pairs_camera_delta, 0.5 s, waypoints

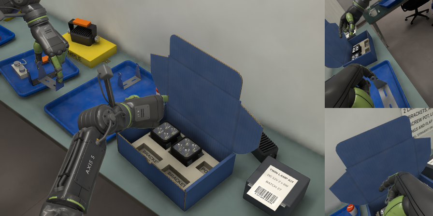R -38 -22 1072, -4 -16 99, 100 -5 4, 46, tips 15 5 125, 15 88 125, 6 43 74, -10 40 66, -21 39 59. L -322 -102 1220, -10 79 60, -77 -45 46, 50, tips 16 -2 124, 15 -90 126, 6 -45 62, -10 -43 56, -22 -42 51. Base. Camera 913, 1 -73 -68

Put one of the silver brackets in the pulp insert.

R: position x=+4 y=+3 z=+0 rotation rx=+0.1 ry=-0.2 rz=+0.2 grip=+1 thumb thumb_x=+0 thumb_y=+0 thumb_z=+0 index index_x=+1 index_y=+0 index_z=+0 middle middle_x=+0 middle_y=+0 middle_z=+0 ring ring_x=+0 ring_y=+0 ring_z=-1 little little_x=+1 little_y=+0 little_z=+0 | L: position x=+4 y=+1 z=-1 rotation rx=+0.1 ry=-0.2 rz=+0.2 grip=-15 thumb thumb_x=+0 thumb_y=-14 thumb_z=+0 index index_x=+1 index_y=+13 index_z=+0 middle middle_x=+0 middle_y=+1 middle_z=+1 ring ring_x=+0 ring_y=+0 ring_z=+0 little little_x=+0 little_y=+0 little_z=+0 | base forward=+48 left=-92 turn_left=-2.8
